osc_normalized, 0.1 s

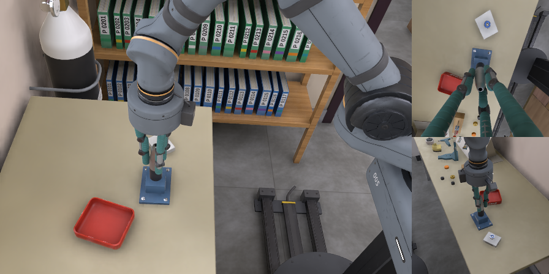R 552 -142 97, 0 0 -100, -64 -77 0, 27. Camera 511 371 781, -7 -65 -76, -100 0 10

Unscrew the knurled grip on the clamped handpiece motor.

[0.000, 0.000, 0.000, 0.000, 0.000, 0.000, 0.42]
